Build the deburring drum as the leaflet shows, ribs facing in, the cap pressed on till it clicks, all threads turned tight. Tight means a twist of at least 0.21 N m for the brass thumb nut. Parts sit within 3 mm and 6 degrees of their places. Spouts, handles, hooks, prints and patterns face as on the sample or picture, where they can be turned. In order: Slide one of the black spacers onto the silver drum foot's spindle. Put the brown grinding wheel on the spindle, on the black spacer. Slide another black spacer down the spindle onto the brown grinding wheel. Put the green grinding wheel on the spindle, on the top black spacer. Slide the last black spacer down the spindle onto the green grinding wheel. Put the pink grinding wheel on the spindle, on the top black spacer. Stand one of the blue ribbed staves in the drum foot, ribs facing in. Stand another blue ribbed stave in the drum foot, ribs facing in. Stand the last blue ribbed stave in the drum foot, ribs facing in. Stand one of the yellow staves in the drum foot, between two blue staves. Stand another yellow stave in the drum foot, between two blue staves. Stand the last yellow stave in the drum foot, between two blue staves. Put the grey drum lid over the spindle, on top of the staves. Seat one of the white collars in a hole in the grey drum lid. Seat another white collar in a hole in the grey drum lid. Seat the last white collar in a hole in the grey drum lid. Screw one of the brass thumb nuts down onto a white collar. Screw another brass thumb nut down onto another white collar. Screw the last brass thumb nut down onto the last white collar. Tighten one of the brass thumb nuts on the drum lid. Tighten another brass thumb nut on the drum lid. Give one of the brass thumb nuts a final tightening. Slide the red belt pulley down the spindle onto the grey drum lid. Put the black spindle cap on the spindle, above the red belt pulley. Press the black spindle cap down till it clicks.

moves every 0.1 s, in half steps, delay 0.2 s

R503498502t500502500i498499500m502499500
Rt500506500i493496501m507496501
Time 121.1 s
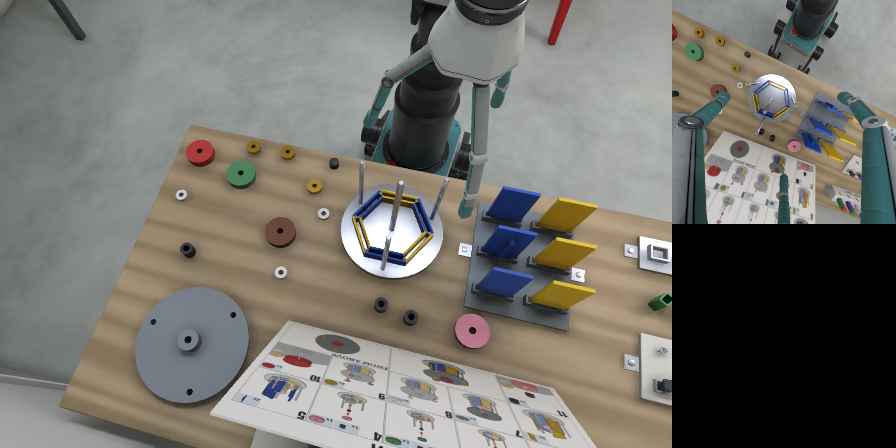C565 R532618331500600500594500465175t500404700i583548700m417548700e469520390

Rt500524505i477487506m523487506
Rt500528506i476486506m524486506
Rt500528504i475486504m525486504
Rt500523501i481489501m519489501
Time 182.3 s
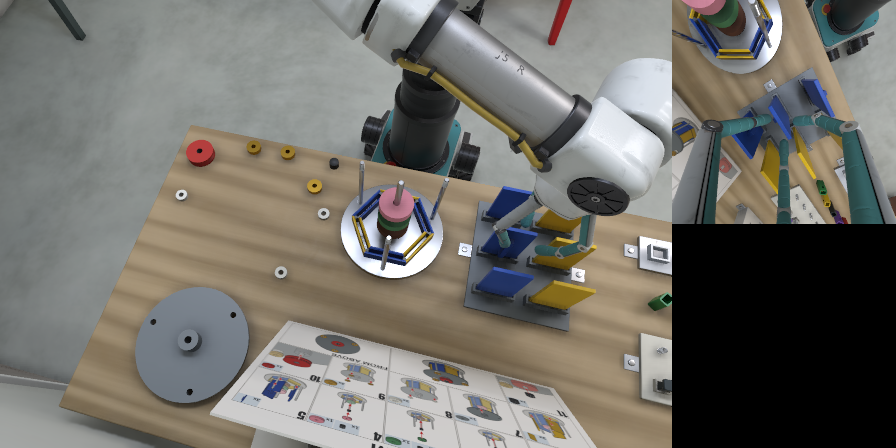C565 R568658316500600501596499527036t500472700i518510697m478513701e492561356

Rt500508499i492495498m507496499
Rt500507499i492496498
Ri493496499
Rt500506499i492496498m504499499
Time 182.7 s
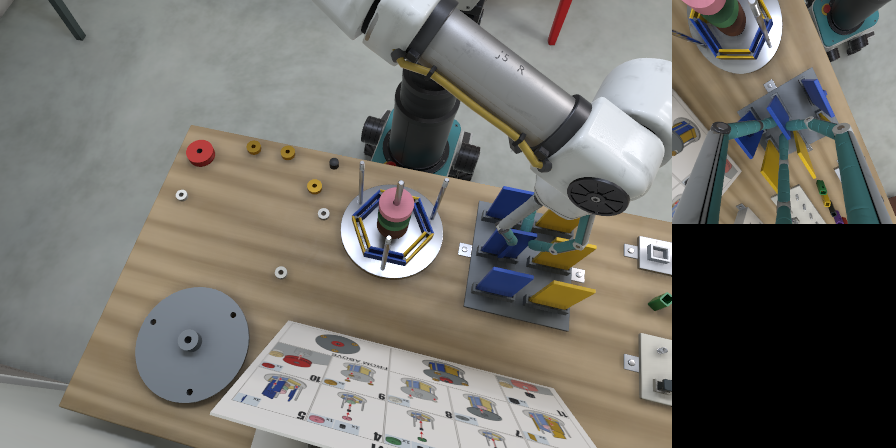C565 R568658316500600501596499527014t500483700i508504695m487507700e492561356

Rt500508499i492496498m505499499
Rt500508499i490495497m507499499
Rt500508498i490493495m508499498
R502490501i490492495m508500497
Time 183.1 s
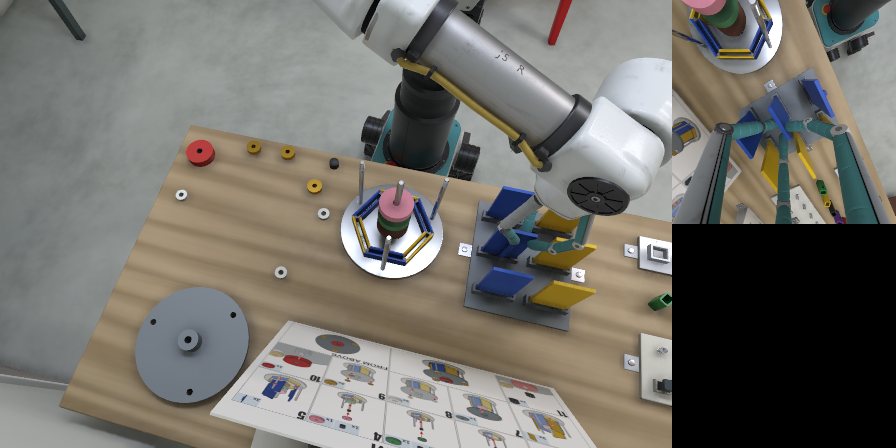C565 R568658316500600500596499527011t500487700i506505696m488506700e492561356

R502474501t500507497i491491495m508500497
R502442501
R502402504
R497370518500496500500
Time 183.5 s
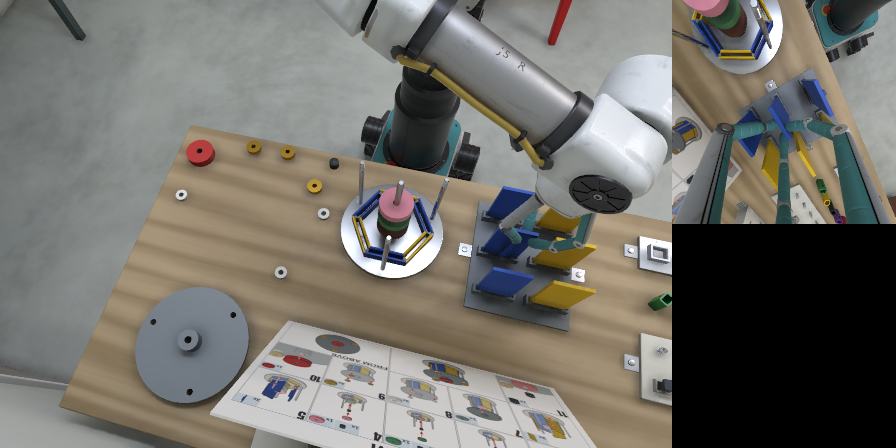C565 R568656316500600500596500527009t500488700i507504696m489506699e492561356

R492350541500486500500
R478356578500472500500
R462376611500456500500
R442420628500444503500
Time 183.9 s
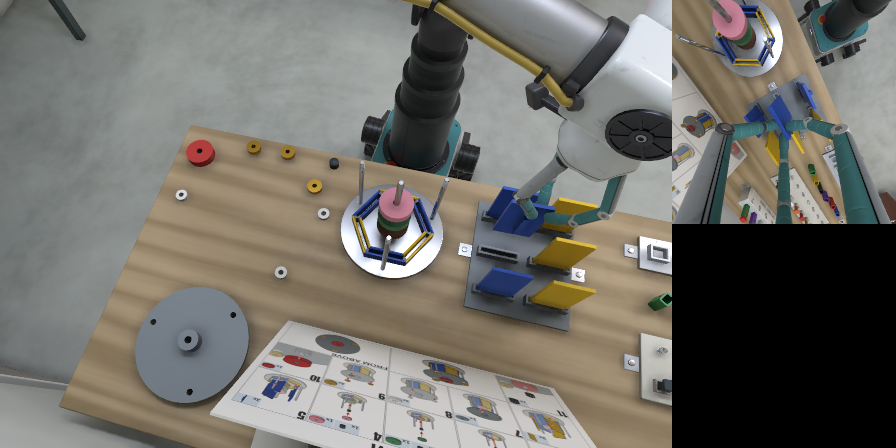C565 R567636319501600500595499530009t500488699i507504696m489506699e490552359

R422476629500436503500
R405528611502432501500e385510536
R391564586502430501500
R376580556503430500500
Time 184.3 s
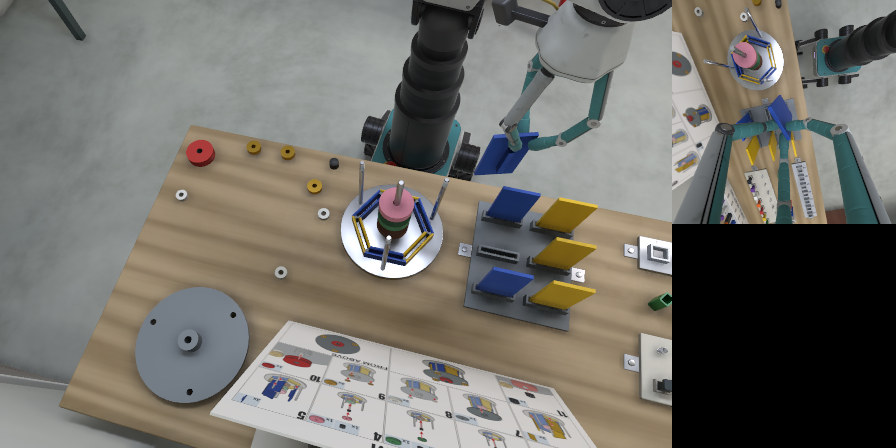C565 R558624338500600499582500558009t500488699i507504696m489506699e476542367

R363588529502430501500
R357586500502432501500
R353584478502436501500
R373570467502448501500
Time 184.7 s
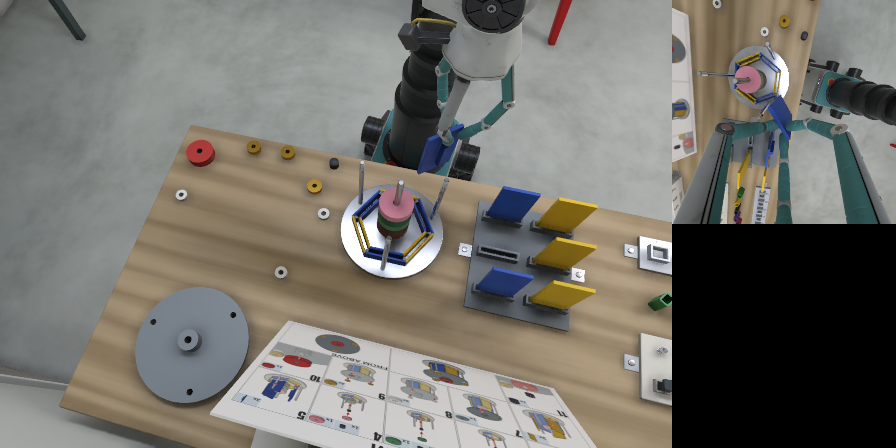C565 R537637347501600500554500584009t500488699i507504696m489506699e456549373

R408554470500464503500
R447532481499478502500
R477514491
R495504496
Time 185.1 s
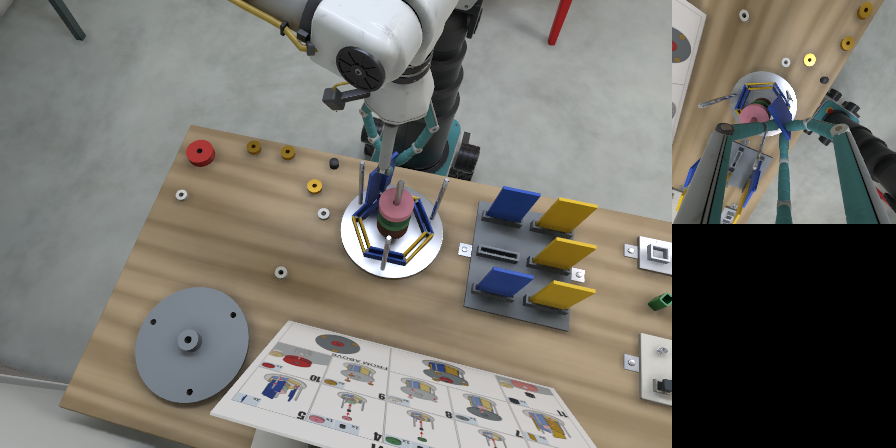C565 R517648343501600501528499596009t500488699i507504696m489506699e439562380

hold
hold
hold
hold
hold
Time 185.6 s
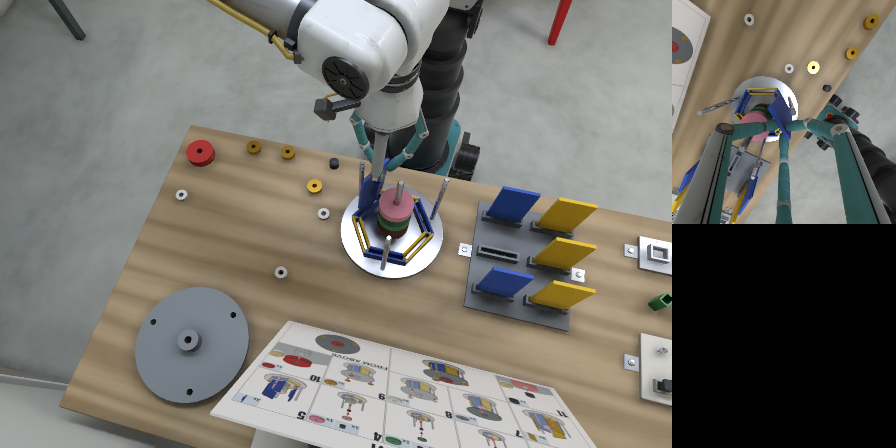C565 R515650342500600500525500597009t500488699i507504696m489506699e437563381

hold
R504496501
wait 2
R502498504496500502500
R500502507487498501500
R499504509479498502500
R499506512474498501500e481486526
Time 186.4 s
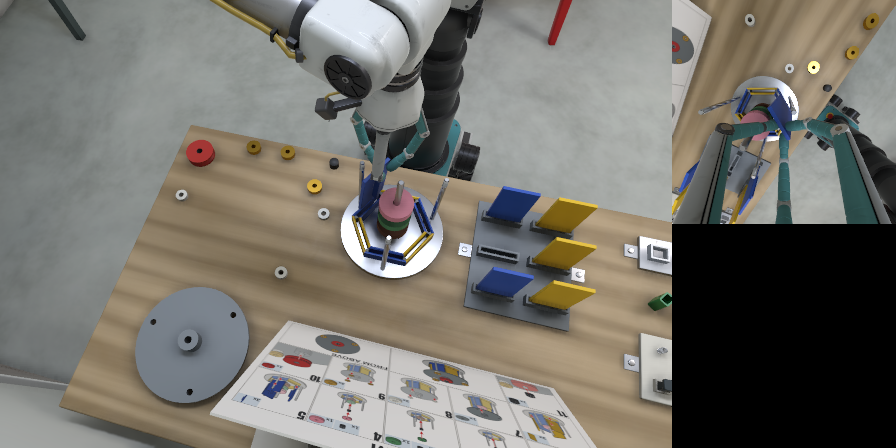C565 R515650342500600499525501597009t500488699i507504696m489506699e437563381

R497508510479498502500
R500510507
R502510504497500498500
R502508501504500495500
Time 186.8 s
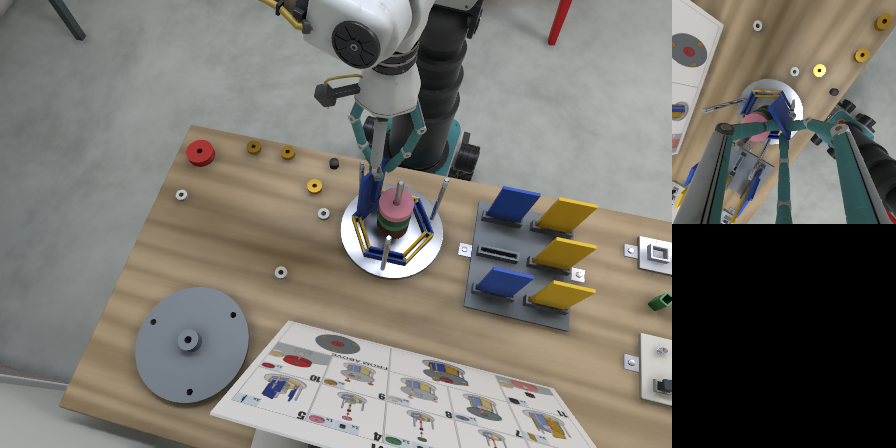C565 R515651342499599487524513596009t500488699i507504696m489506699e435561384

R502506501507500493500
R500508500507500493500
R501510498
R500512497502500497500
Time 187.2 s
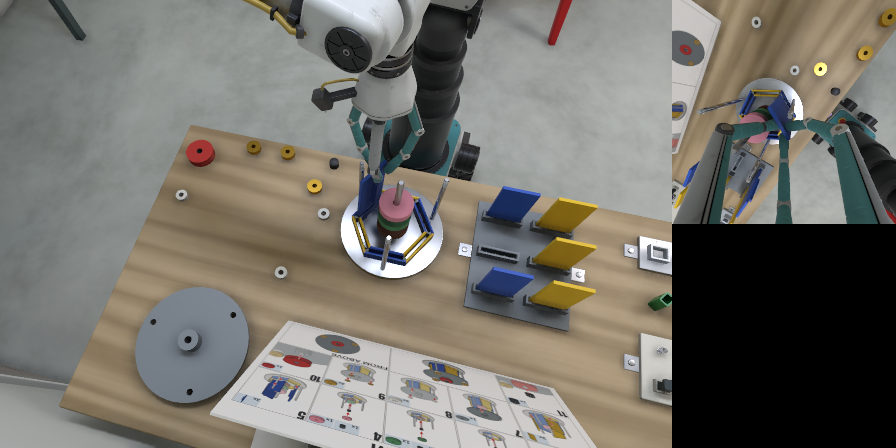C565 R515653342502599488524511596009t500488699i507504696m489506699e434562385

R500512497501500498500
R498512499501500498500
R498512499
R501510498
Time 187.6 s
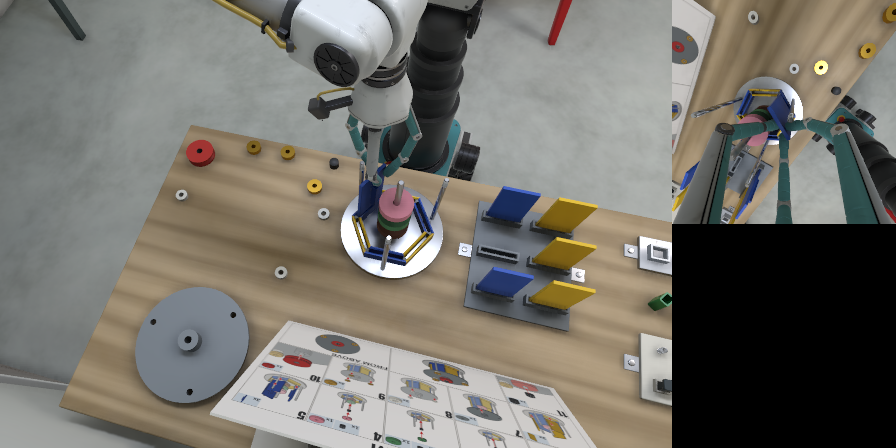C565 R514655342504599490524509597009t500488699i507504696m489506699e433565385

R501506498
hold
hold
hold
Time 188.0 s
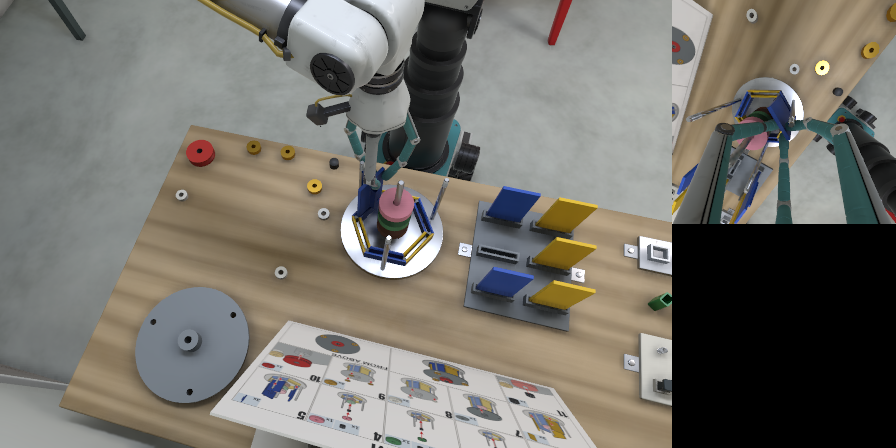C565 R514657342505599491525508597009t500488699i507504696m489506699e432566385

R503496502t500499500i492494496m499500500
Ri497498499m499500500
R503492502i501500500m500501500
R503488502i501501501m500502500
R502474501t500499500i501501500m499502500
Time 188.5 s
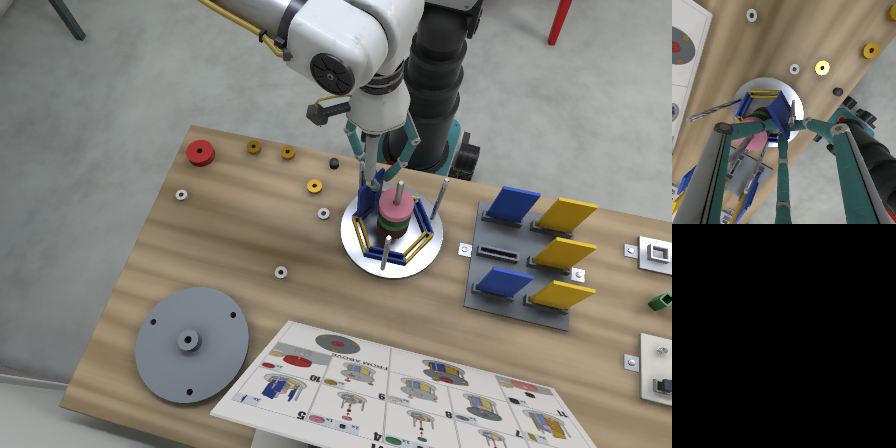C565 R514657342505599490525508597011t500486700i507504696m488505699e432566385

R504456501t500498500i501501500m498502500
R511420498t500494500i505503500m496503500
R527388497502500501500t500493500i509505502m494504500e515446506
R562380493504500501500e546436481
